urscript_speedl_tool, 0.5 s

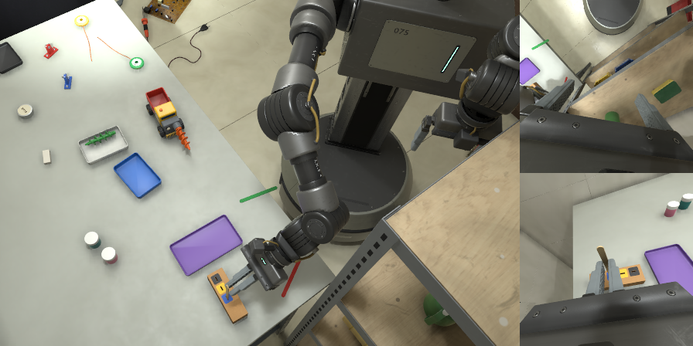R 11 1098 268, -72 54 -44, -52 0 85, 9. L 429 811 482, 0 100 0, 98 0 -21, 110. Camera 1931, 6 89 46, 100 -7 0

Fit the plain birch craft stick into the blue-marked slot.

speedl(in_tool([-0.005, 0.001, 0.003, 0.00, 0.00, 0.00]), a=5) # right
rq_move(255) # right
speedl(in_tool([0.000, 0.000, 0.000, 0.00, 0.00, 0.00]), a=5) # left
rq_move(0) # left
